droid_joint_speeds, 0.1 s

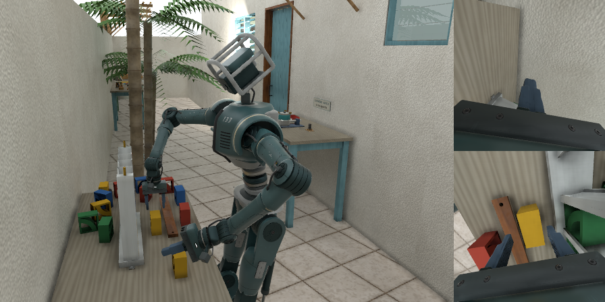R joints 86 47 -125 106 -104 55 -25, 394 -231 137, -1 0 -100, 100 -1 -1, 64. L joints 28 88 -84 120 -69 -37 49, 404 345 229, 91 -24 -34, 33 -9 94, 0. Torso joints 492. Base. Camera 492 1413 865, -25 -93 -27, -96 26 0

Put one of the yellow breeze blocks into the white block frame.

[0.00, -0.01, 0.00, -0.01, 0.01, 0.00, 0.00, 0.42, 0.00, 0.00, 0.00, -0.01, 0.00, 0.01, 0.01, 1.00, 0.000, 0.000, 0.000, 0.00]
